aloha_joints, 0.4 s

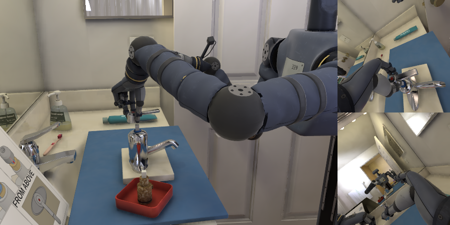R joints 6 14 19 141 44 -53 63, 494 -227 290, 62 78 -5, 75 -58 30, 96, tips 15 -12 123, 21 106 124, 4 106 125, -13 107 122, -28 104 102. L joints 85 30 -73 91 85 -67 1, 571 22 170, 0 0 -100, -51 86 0, 23, tips 15 -28 124, 24 -65 125, 6 -68 125, -10 -43 56, -22 -42 51. Torso joints 623. Base. Camera 493 870 453, -2 -95 -31, -100 3 -1
[1.478, 0.516, -1.275, 1.597, 1.480, -1.177, 0.022, 0.24, 0.015, -0.028, 0.124, 0.024, -0.065, 0.125, 0.006, -0.068, 0.125, -0.010, -0.043, 0.056, -0.022, -0.042, 0.051, 0.107, 0.248, 0.324, 2.457, 0.760, -0.921, 1.105, 1.00, 0.015, -0.012, 0.123, 0.021, 0.106, 0.124, 0.004, 0.106, 0.125, -0.013, 0.107, 0.122, -0.028, 0.104, 0.102, 0.623, 0.000, 0.000, 0.000]

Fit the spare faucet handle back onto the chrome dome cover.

[1.463, 0.534, -1.259, 1.614, 1.526, -1.187, -0.062, 0.09, 0.017, -0.050, 0.117, 0.022, -0.054, 0.122, 0.006, -0.058, 0.121, -0.010, -0.043, 0.056, -0.021, -0.041, 0.051, 0.107, 0.248, 0.324, 2.458, 0.759, -0.921, 1.105, 1.00, 0.015, -0.012, 0.123, 0.021, 0.106, 0.124, 0.004, 0.106, 0.125, -0.013, 0.107, 0.122, -0.028, 0.104, 0.102, 0.623, 0.000, 0.000, 0.000]
